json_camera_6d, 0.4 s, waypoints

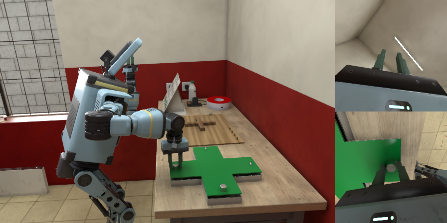R 35 240 1076, 4 95 31, -98 11 -19, 32. L -273 -411 1757, 0 -97 -26, -55 21 -81, 30. Base. Camera 635, -5 -95 -32
{"right": {"position": [0.035, 0.240, 1.076], "rotation": [0.215, 0.293, -0.932, -0.976, 0.107, -0.191], "gripper": 0.032}, "left": {"position": [-0.273, -0.411, 1.757], "rotation": [-0.835, -0.141, 0.533, -0.551, 0.213, -0.807], "gripper": 0.030}, "base": [0.000, 0.000, 0.000]}

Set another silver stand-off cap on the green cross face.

{"right": {"position": [0.053, 0.202, 1.093], "rotation": [0.389, 0.268, -0.882, -0.920, 0.161, -0.357], "gripper": 0.032}, "left": {"position": [-0.273, -0.411, 1.757], "rotation": [-0.835, -0.141, 0.533, -0.551, 0.212, -0.807], "gripper": 0.030}, "base": [0.000, 0.000, 0.000]}
